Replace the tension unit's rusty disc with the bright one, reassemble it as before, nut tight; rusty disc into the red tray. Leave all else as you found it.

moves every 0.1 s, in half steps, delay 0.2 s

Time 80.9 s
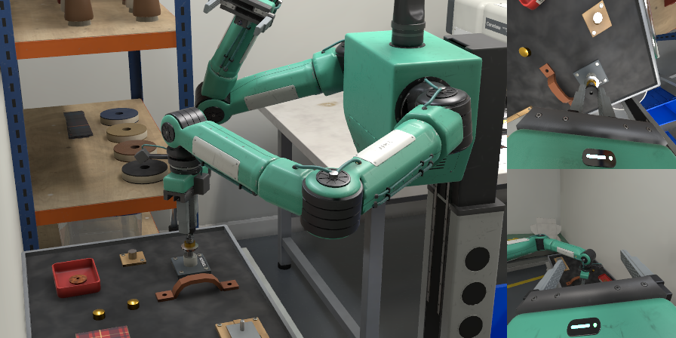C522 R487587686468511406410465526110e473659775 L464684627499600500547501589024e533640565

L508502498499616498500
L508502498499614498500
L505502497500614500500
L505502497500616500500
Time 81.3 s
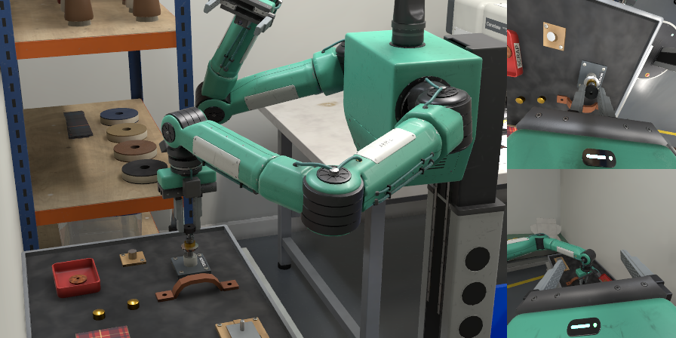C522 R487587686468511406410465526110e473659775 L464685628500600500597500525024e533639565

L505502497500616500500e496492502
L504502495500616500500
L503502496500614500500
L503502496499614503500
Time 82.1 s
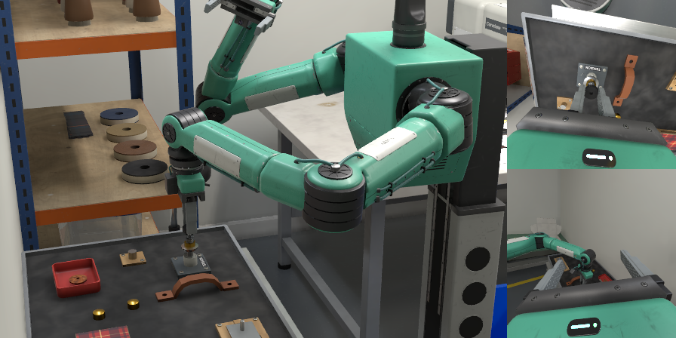C522 R487587686468511406410465526110e473659775 L465685627500600500516500401024e533637564

L500502500500534500500
L501502502500506500500
L503498501500478500500
L503498501500454500500e498496501
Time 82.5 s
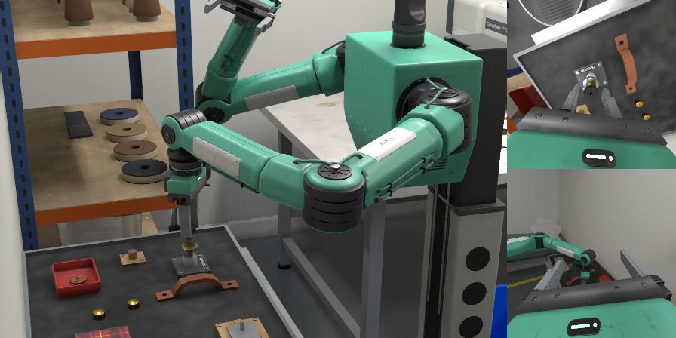C522 R487587685468512406410465526110e473659775 L465685627501600500478500403041e533637564

L503498501500426500500
L503498501500402500500
L503498501500388500500
L501498502500386500500
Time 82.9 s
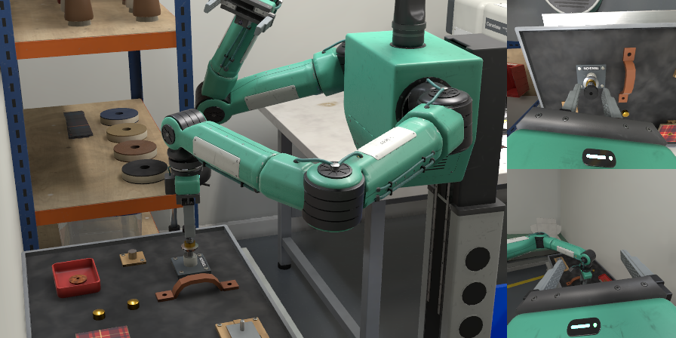C522 R487587686468512406410465526110e473659775 L465685627501600500518500402041e533637564

L501498502500386500500
L503498501499386498500
L503498501499386498500
L501498502500386500500
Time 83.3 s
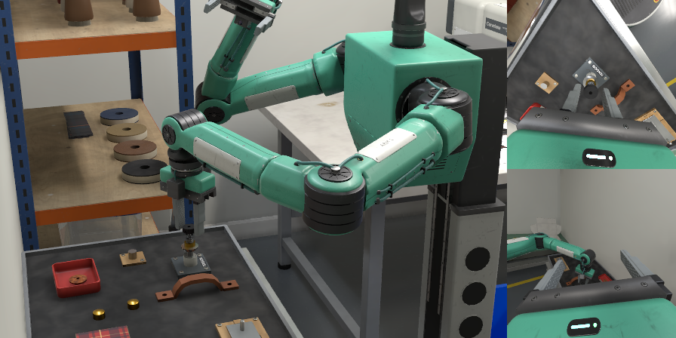C522 R487587686468512406410465526110e473659775 L465685627500600501585500448041e533638564

L501498502500386500500
L503498501500386500500
L503498501499386498500e498498501
L503498501499386498500
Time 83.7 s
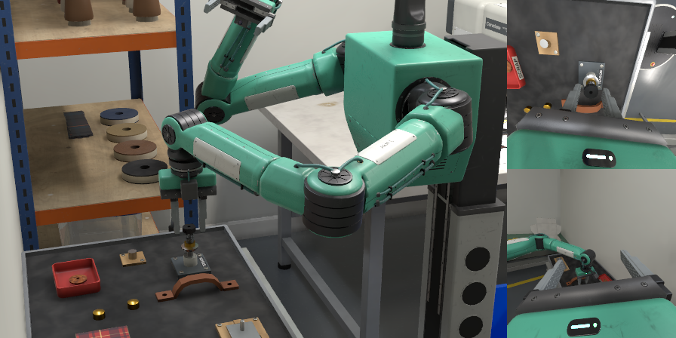C522 R487587686468512406410465526110e473659775 L465685627500600501596500528041e533639564

L501496502498386501500
L503498501498386501500
L503498501500386500500
L503498501500388500500
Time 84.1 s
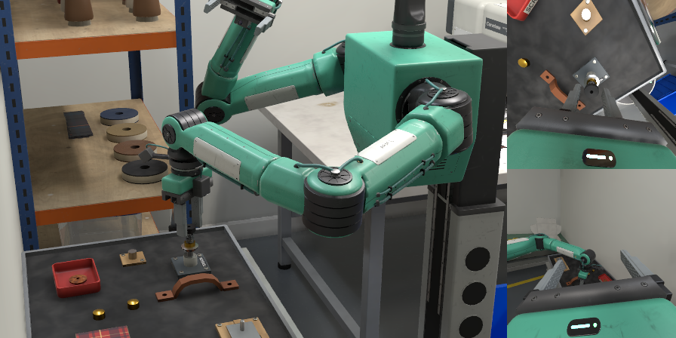C522 R487587686468512406410465526110e473659775 L465685627500600500544500590041e533639564

L501498502499386498500
L501500502499386498500
L501500502500386500500
L503498501500386500500
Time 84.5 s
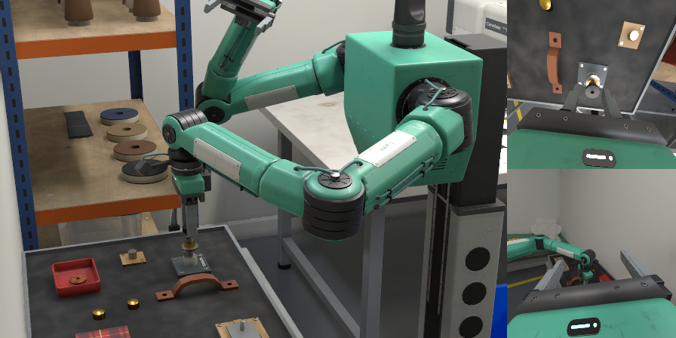C522 R487587685468512406410465526110e473659775 L465685627500600500463500593041e533641565

L503496501500386500500
L503498501500386500500
L503498501499388498500
L503498501499392498500e494502506
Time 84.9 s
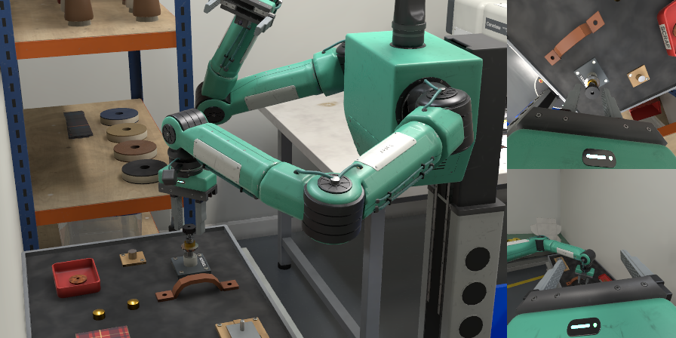C522 R487587685468512406410465526110e473659775 L465685627500600500406500535041e533643565

L501498502500412500500
L501498502500436500472
L503498501500468500500
hold
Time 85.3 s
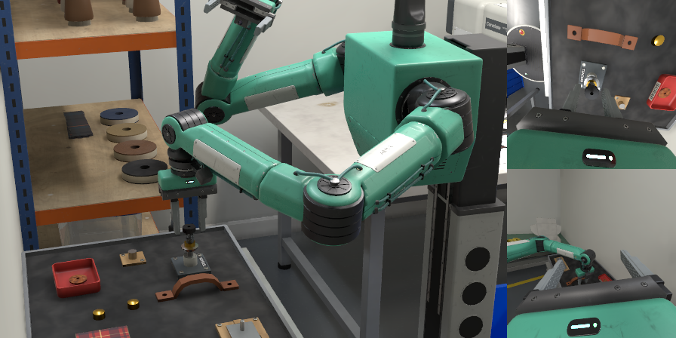C522 R487587686468512406410465526110e473659775 L465685627500600500406500466041e533643565

hold
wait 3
L504498503500522500500
L504498503500548500500
L504498503500578500500
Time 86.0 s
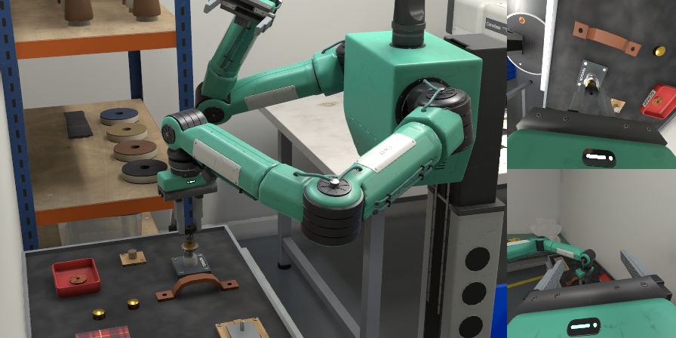C522 R487587686468512406410465526110e473659775 L465685627500600500409500458025e533644565

L504500503500600500500
L504500503501612502500
L505500502501616502500
L505500502500616500500e501490497
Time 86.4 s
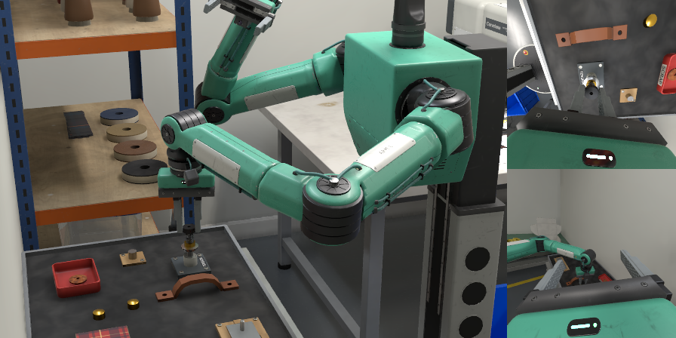C522 R487587685468512406410465526110e473659775 L465685627500600500400500507025e533643565

L505498502500616500500
L505498502500616500500
L507498501500616500500
L507498501500616500500
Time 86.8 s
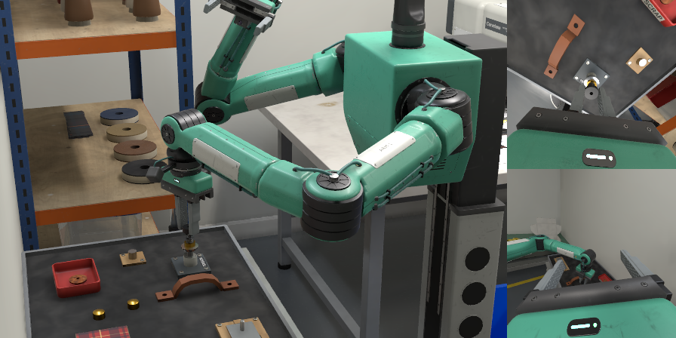C522 R487587686468512406410465526110e473659775 L464685627500600500438500579025e533641565

L507500501500616500500
L507498501500616500500
L506498499500616500500
L508498498500616500500e498492501
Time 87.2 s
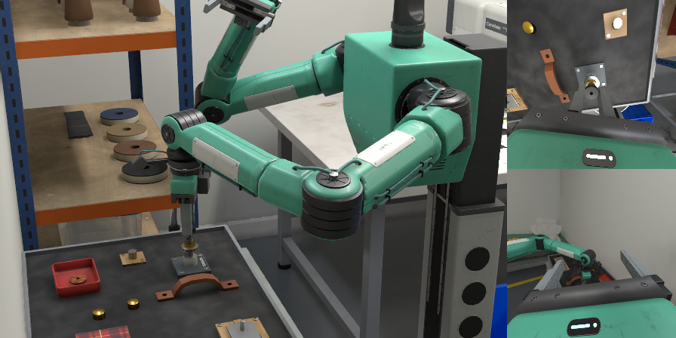C522 R486587686468512406410465526110e473659775 L464685627499600500517500599025e533641565

L508500498500616500500e498492501
L508500498500616500500e498494501
L505500497500616500500e496492502
L505500497498616501500
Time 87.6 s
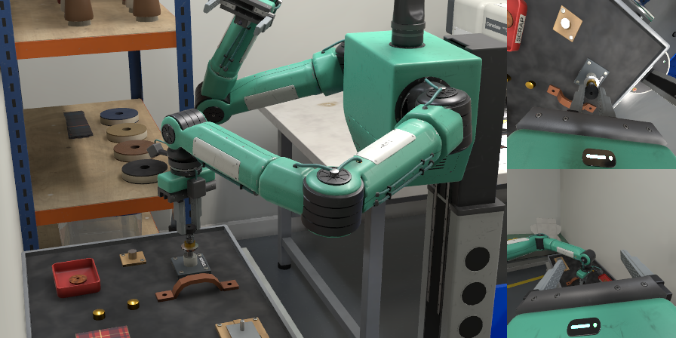C522 R486587686468511406410465526110e473659775 L464685627499600501584500554025e533639564

L505500497498616501500
L505500497500616500500
L505500497500616500500
L504500498500616500500
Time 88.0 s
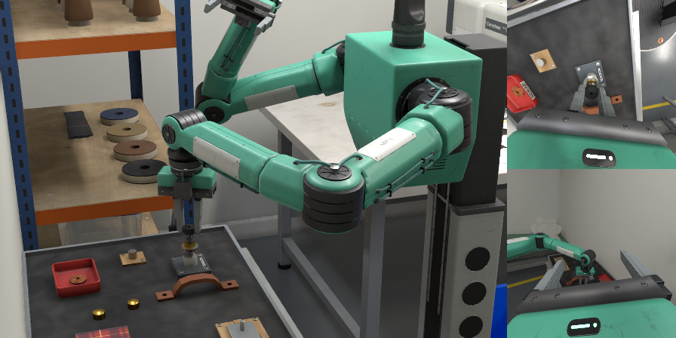C522 R487587686468511406410465526110e473659775 L465685627500600500597500474025e533638564

L504500498500614500500
L504500498501614502500
L504500498501610502500
L502498499500590500500
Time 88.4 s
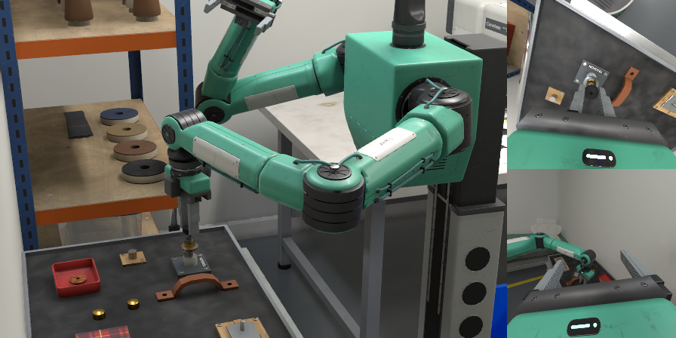C522 R487587686468511406410465526110e473659775 L465685627500600500545500411025e533638564

L502498499500562500516
L502498499500532500500
L503498501500506500500
L503498501500480500500e498494501
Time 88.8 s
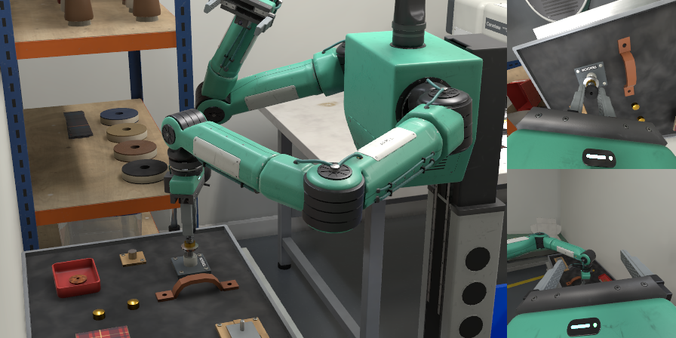C522 R487587686468512406410465526110e473659775 L465685627500600500482500402033e533637564

L502498504500454500500
L501498502500424500500
L501498502500400500500
L503498501500390500500
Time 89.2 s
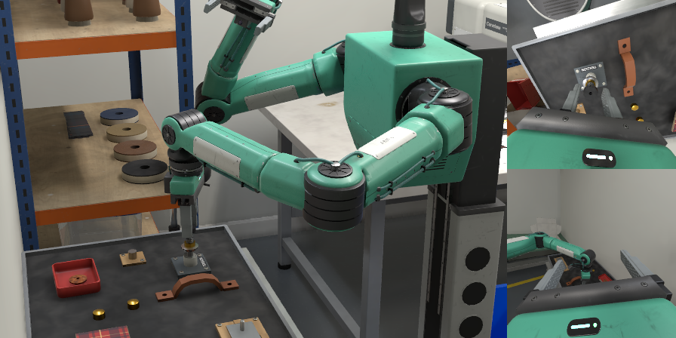C522 R487587685468512406410465526110e473659775 L465685627500600500494500400041e533637564

L503498501499386498500
L503498501499386498500
L501498502500386500500
L501498502500386500500
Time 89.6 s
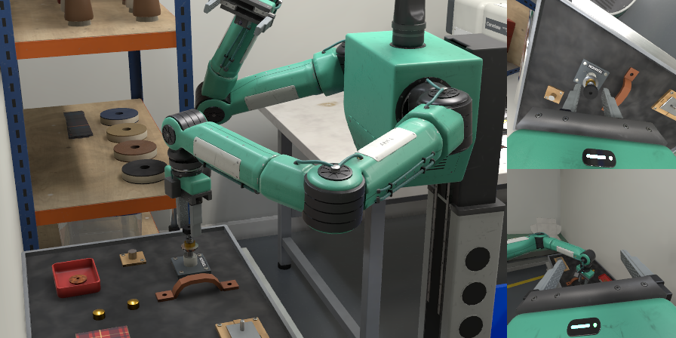C522 R487587685468512406410465526110e473659775 L465685627500600500565500424041e533638564

L503498501500386500500
L503498501500386500500
L503500501500386500500e500502500
L503498501500386500500
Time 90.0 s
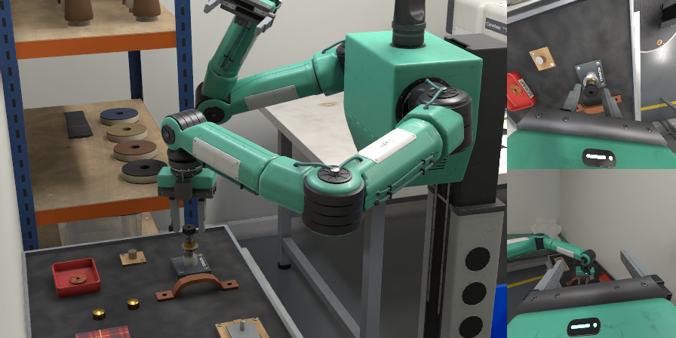C522 R487587686468512406410465526110e473659775 L465685627500600500600500497041e533639564

L503498501500386500500
L501498502499386498500
L501498502499386498500
L501498502500386500500
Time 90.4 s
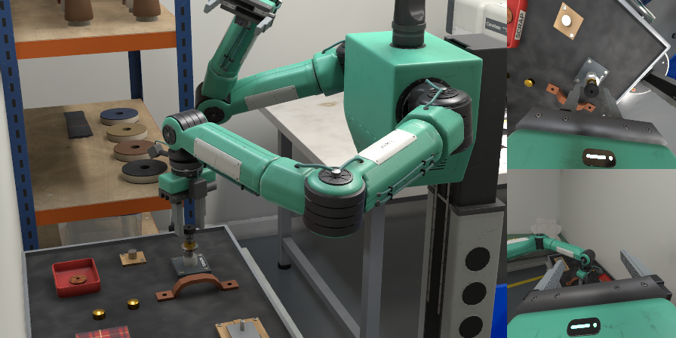C522 R487587686468512406410465526110e473659775 L465685627500600501569500572041e534640564

L503498501500386500500
L503498501499386498500
L503498501499388498500
L501498502500388500500
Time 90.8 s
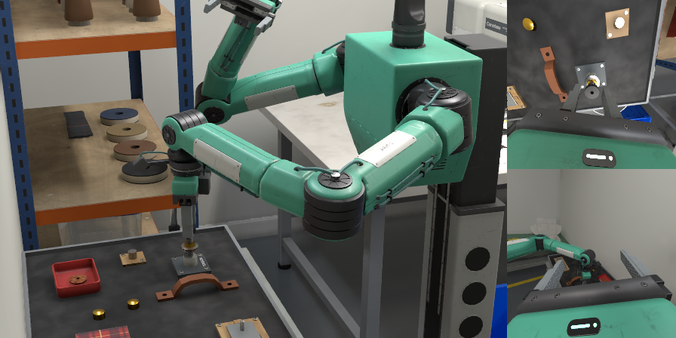C522 R487587686468512406410465526110e473659775 L465685627500600500493500600041e533641565

L503498501500386500500e498498501
L503498501499386498500
L503498501499386498500
L502498504500386500500
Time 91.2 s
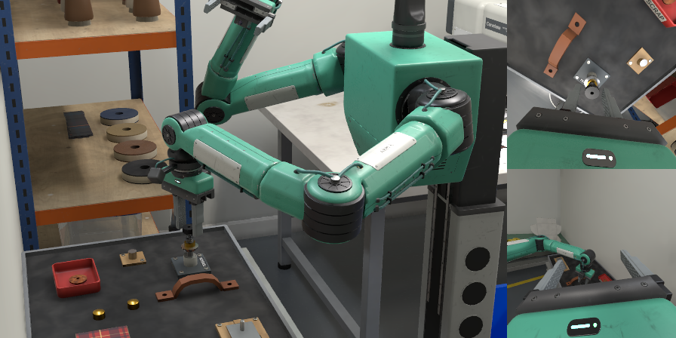C522 R487587686468512406410465526110e473659775 L465685627500600500422500563041e533642565

L501498502500390500500
L503498501499412498500
L503498501499438498472
L503498501500468500500
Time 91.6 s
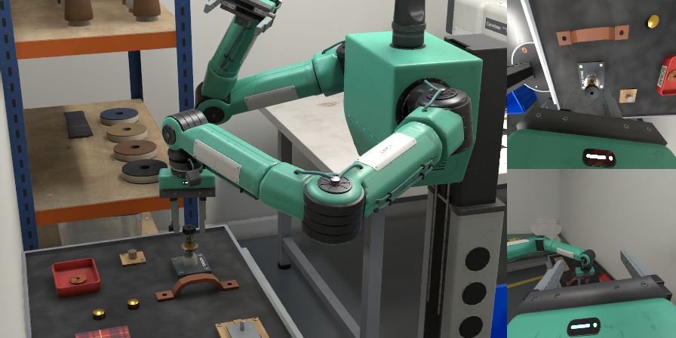C522 R487587686468512406410465526110e473659775 L465685627500600500401500485041e533643565

hold
hold
hold
hold
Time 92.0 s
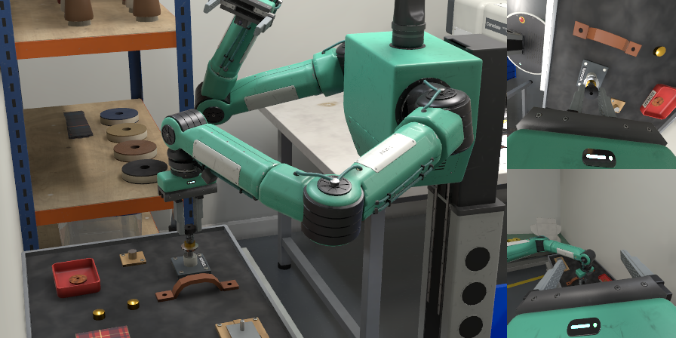C522 R487587686468512406410465526110e473659775 L465685627500600500409500458026e533643565

L504498503500522500500
L504498503500548500500
L504498503500578500500
L504498503500600500500
L504498503501612502500
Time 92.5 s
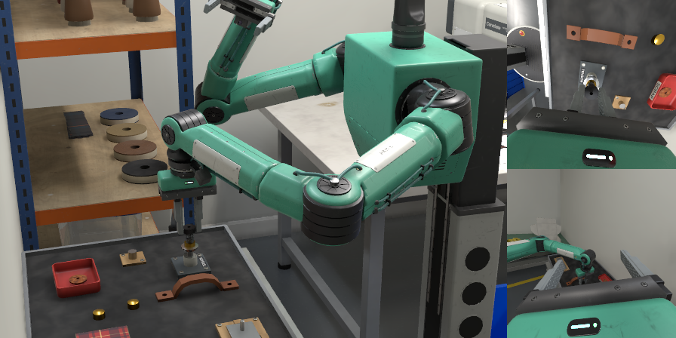C522 R487587685468512406410465526110e473659775 L465685627500600500402500479026e533643565

L504498503501616502500
L505498502501616502500
L505498502501616502500
L505498502501616502500e498492501
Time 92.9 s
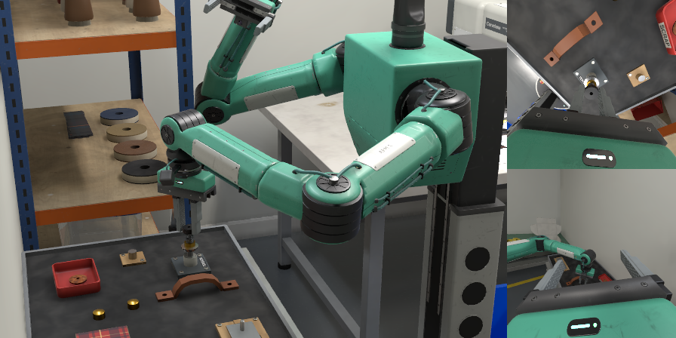C522 R487587686468512406410465526110e473659775 L464685627500600500417500556026e533643565

L507498501501616502500
L507498501500616500500
L507498501500616500500
L507498501500616500500
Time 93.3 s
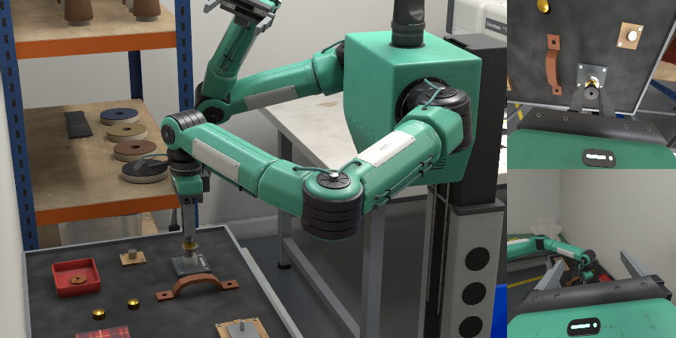C522 R486587686468512406410465526110e473659775 L464685627499600500485500599026e533641565

L506498499500616500500
L508498498500616500500e498492501
L508498498500616500500e498492501
L507498496500616500500e496492502
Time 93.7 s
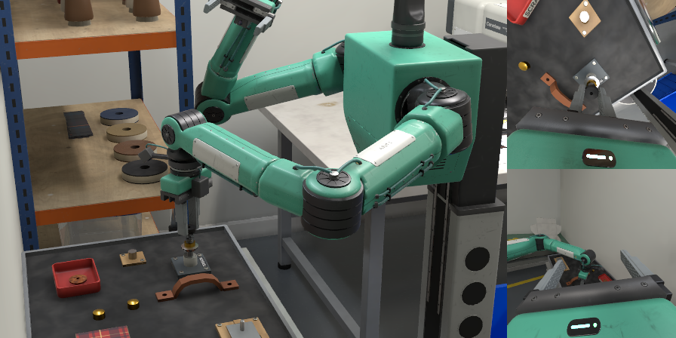C522 R487587686468511406410465526110e473659775 L464685627499600500563500577026e533640565

L505498497500616500500e496494502
L505498497498616501500
L505498497498616501500
L505498497500616500500
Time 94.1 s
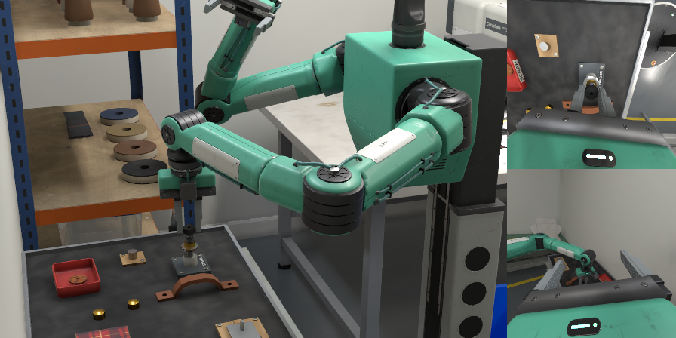C522 R487587686468511406410465526110e473659775 L465685627500600501600500505026e533639564

L503498496500616500500
L503498496501614502500
L503498496501614502500
L503498496501616502500e498494501
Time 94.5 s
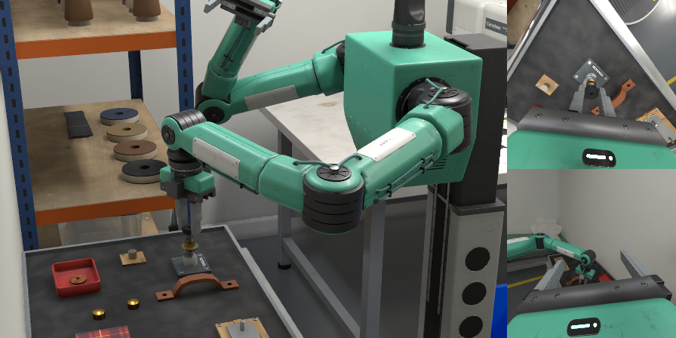C522 R487587686468511406410465526110e473659775 L465686627501600500571500429026e533638565

L502498499501612502500
L502498499501590502500
L502498499501564502515
L502498499501532502500
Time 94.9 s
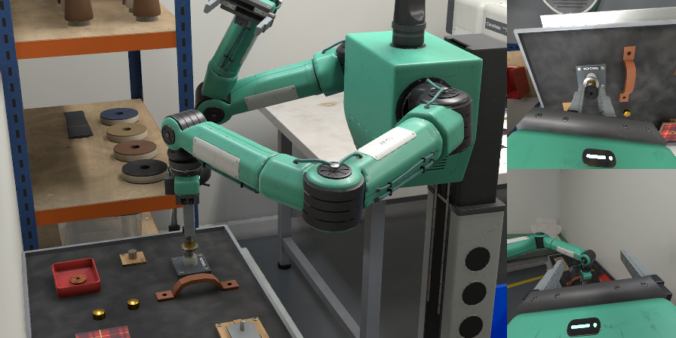C522 R487587686468512406410465526110e473659775 L465686627501600500498500400026e533637564

L503498501500506500500
L503498501500480500500
L501498502500454500500
L501498502500424500500
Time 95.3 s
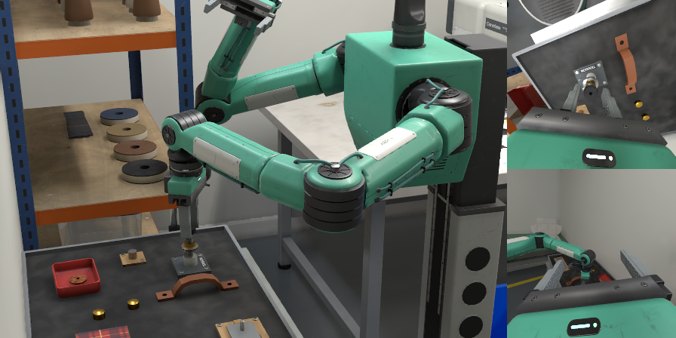C522 R487587685468512406410465526110e473659775 L465686627500600500480500402041e533637564

L504498503500400500500
L503498501500388500500e500500500
L503498501500386500500
L501498502500386500500
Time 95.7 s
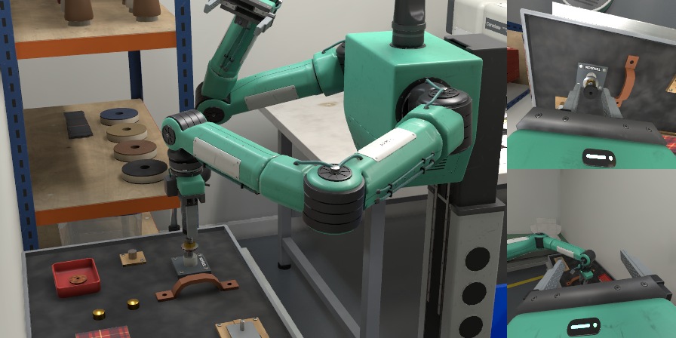C522 R487587686468512406410465526110e473659775 L465686627500600500539500408041e533638564

L501498502499386498500
L501498502500388500500
L503498501500388500500
L503498501500386500500
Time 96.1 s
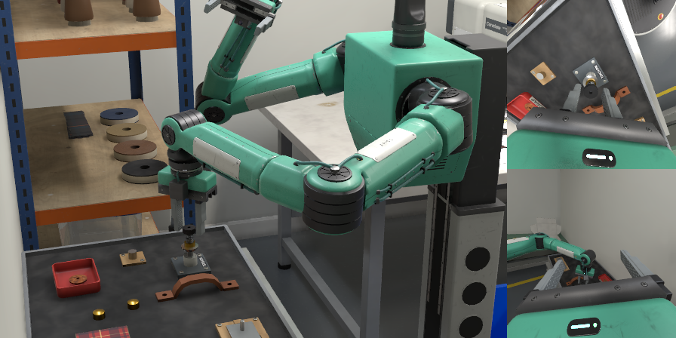C522 R487587686468512406410465526110e473659775 L465685627500600500594500466041e533638564

L503498501500386500500
L503500501500386500500
L503498501500386500500e498498501
L501498502500386500500
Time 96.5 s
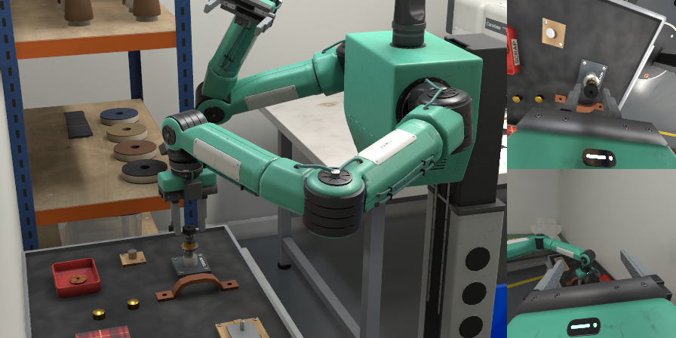C522 R487587686468512406410465526110e473659775 L465686627500600500588500547041e533640564

L501496502500386500500
L503498501499386498500
L503498501499386498500
L501498502500386500500
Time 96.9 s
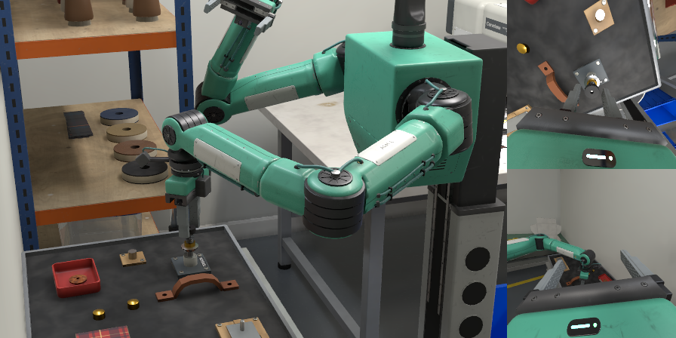C522 R487587686468512406410465526110e473659775 L465686627500600500525500597041e533640564

L501498502500386500500
L503498501499386498500
L503498501499386498500
L503498501500386500500
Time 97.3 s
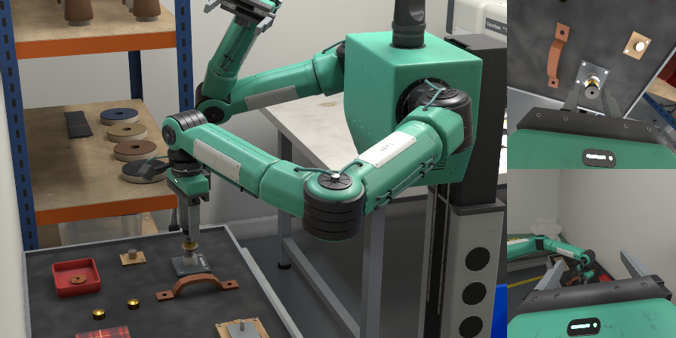C522 R487587686468512406410465526110e473659775 L465686627500600500445500583041e533641565

L503498501500386500500
L503498501499386498500
L501498502499390498500
L501498502500412500500
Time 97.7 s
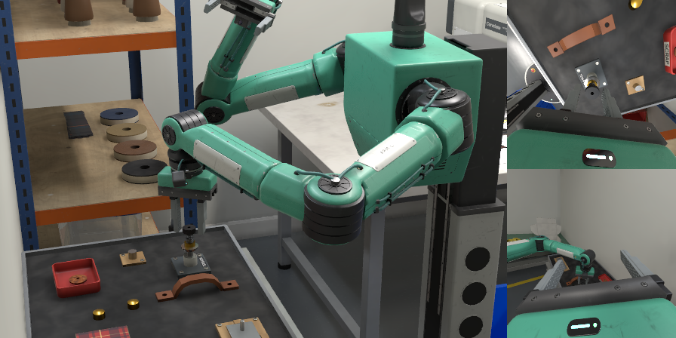C522 R487587685468512406410465526110e473659775 L465685627500600500401500515041e533643565

L502498504500438500472
L503498501500468500500
L503498501
hold
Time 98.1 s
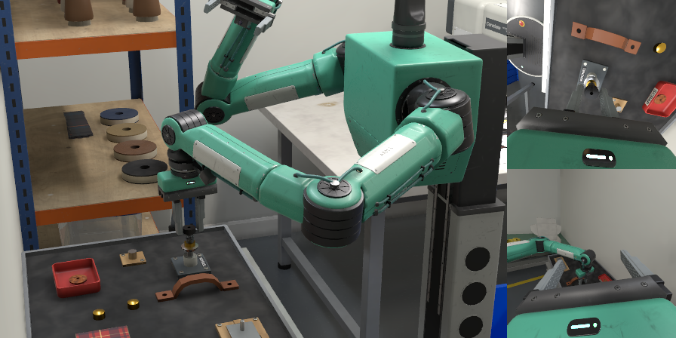C522 R487587685468512406410465526110e473659775 L465686627500600500409500459026e533644565

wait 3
L503498501500522500500
L503498501498548501500e496492502
L503498501498578501500
L504498503500600500500
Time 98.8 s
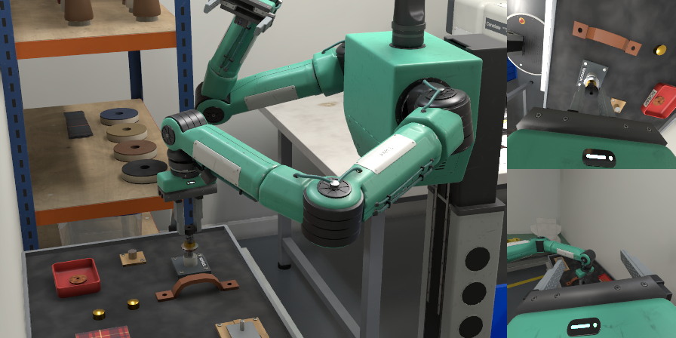C522 R487587686468512406410465526110e473659775 L465686627500600500407500463025e533644565

L504498503501612502500
L505500502501614502500
L505498502501614502500
L505498502500616500500
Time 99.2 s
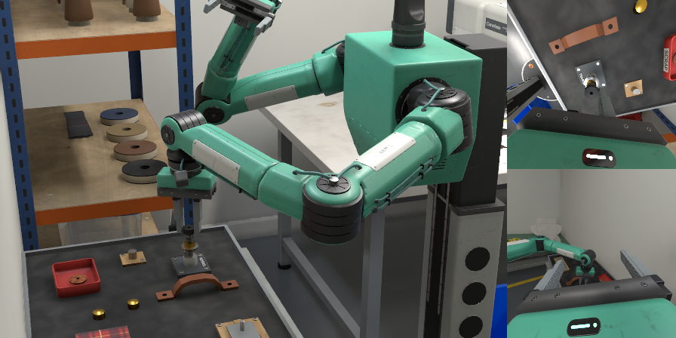C522 R486587685468512406410465526110e473659775 L465686627500600500404500528025e533643565

L505498502500616500500e499488498
L505498502501616502500
L507498501501616502500
L507500501500614500500
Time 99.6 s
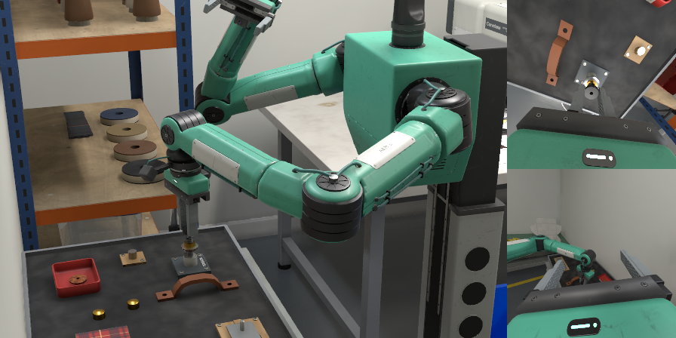C522 R487587686468512406410465526110e473659775 L464686627500600500456500590025e533641565

L506500499500614500500
L506498499500614500500
L506500499500616500500
L506500499500616500500
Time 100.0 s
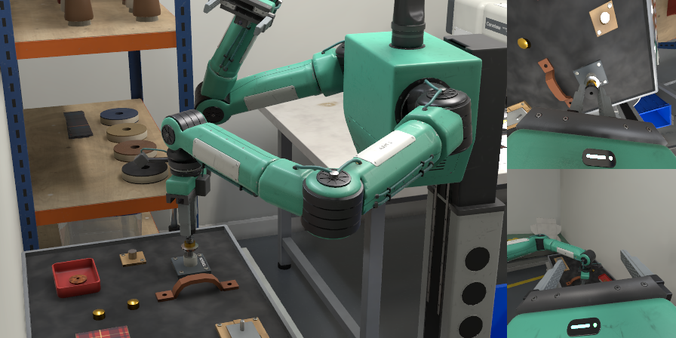C522 R487587686468511406410465526110e473659775 L464686627499600500537500593025e533640565

L506500499500614500500e498492501
L505500497500614500500
L505500497500614500500
L505500497498616501500
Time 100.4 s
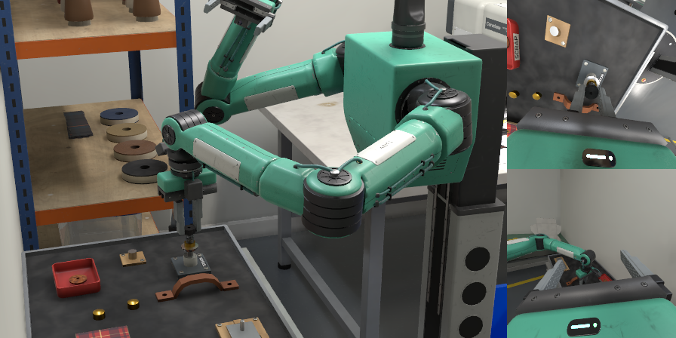C522 R487587686468512406410465526110e473659775 L465686627499600501594500535025e533639564

L505500497498616501500
L504500498498614501500
L504500498500614500500
L504500498500614500500e496490502
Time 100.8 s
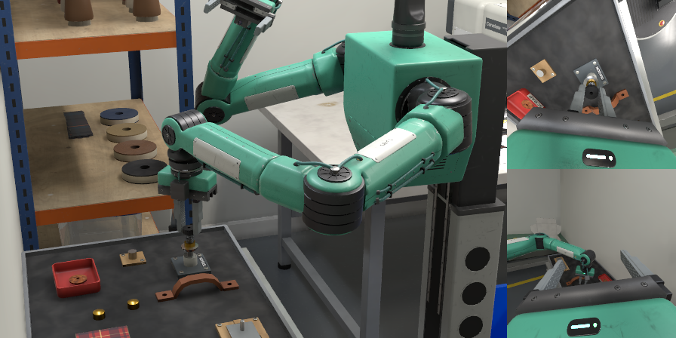C522 R487587686468511406410465526110e473659775 L465686627500600500589500454025e533638564

L504500498500614500500
L504498498501610502500
L502498499501588502500
L502500499501562502516
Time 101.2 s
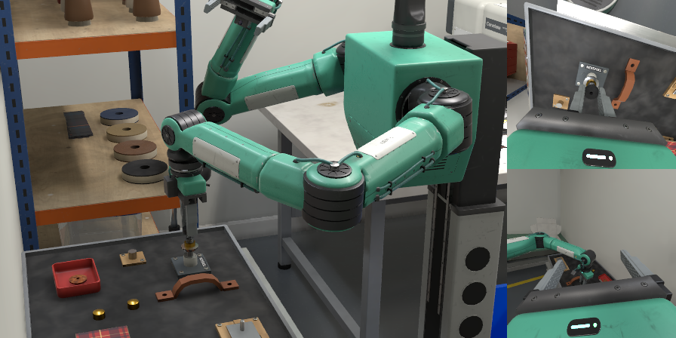C522 R487587686468511406410465526110e473659775 L465686627501600500526500403025e533637564

L503498501500532500500
L503498501500506500500
L501498502500480500500
L503498501500454500500
